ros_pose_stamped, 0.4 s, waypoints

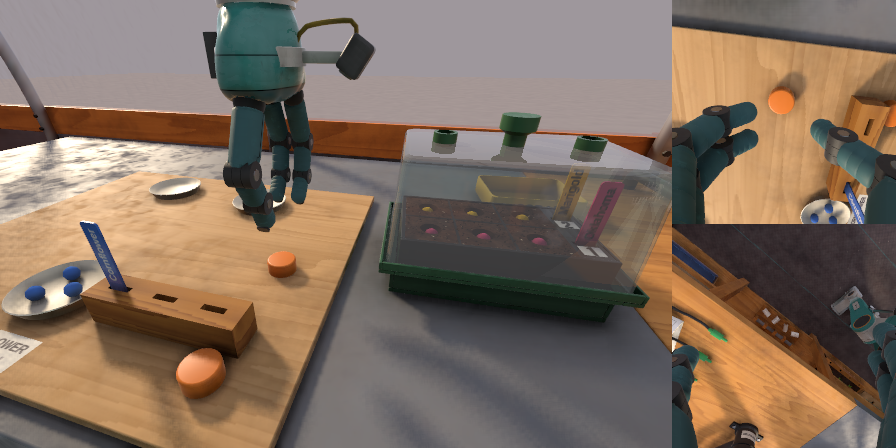R 166 -522 224, 0 0 -100, -71 70 0, 126, tips 0 -75 146, 12 74 147, -12 74 147. L 418 161 93, 1 0 -100, -99 -11 -1, 40, tips 0 29 145, 12 -28 147, -12 -27 146. Base. Head 18 29. Camera 191 29 207, 83 27 -48, 31 -95 0
right_pose: {position: {x: 0.1662, y: -0.5224, z: 0.2236}, orientation: {x: -0.386, y: 0.923, z: 0.000, w: 0.001}}
right_gripper: {position: 0.1261}
right_thumb: {thumb_x: 0.0000, thumb_y: -0.0749, thumb_z: 0.1456}
right_index: {index_x: 0.0115, index_y: 0.0737, index_z: 0.1467}
right_middle: {middle_x: -0.0115, middle_y: 0.0737, middle_z: 0.1467}
left_pose: {position: {x: 0.4183, y: 0.1615, z: 0.0927}, orientation: {x: -0.745, y: 0.667, z: -0.002, w: 0.003}}
left_gripper: {position: 0.0395}
left_thumb: {thumb_x: 0.0000, thumb_y: 0.0289, thumb_z: 0.1451}
left_index: {index_x: 0.0115, index_y: -0.0280, index_z: 0.1465}
left_middle: {middle_x: -0.0115, middle_y: -0.0274, middle_z: 0.1463}
base: {forward: 0.0000, left: 0.0000, turn_left: 0.000}
head: {pan: 0.318, tilt: 0.498}

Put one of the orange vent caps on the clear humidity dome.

right_pose: {position: {x: 0.1664, y: -0.5228, z: 0.2233}, orientation: {x: -0.386, y: 0.923, z: 0.000, w: 0.001}}
right_index: {index_x: 0.0115, index_y: 0.0736, index_z: 0.1468}
right_middle: {middle_x: -0.0115, middle_y: 0.0736, middle_z: 0.1468}
left_pose: {position: {x: 0.4209, y: 0.1646, z: 0.0257}, orientation: {x: -0.745, y: 0.667, z: 0.001, w: -0.001}}
left_gripper: {position: 0.0397}
left_thumb: {thumb_x: 0.0000, thumb_y: 0.0283, thumb_z: 0.1450}
left_index: {index_x: 0.0115, index_y: -0.0281, index_z: 0.1465}
left_middle: {middle_x: -0.0115, middle_y: -0.0280, middle_z: 0.1462}
base: {forward: 0.0000, left: -0.0001, turn_left: 0.000}
head: {pan: 0.316, tilt: 0.497}
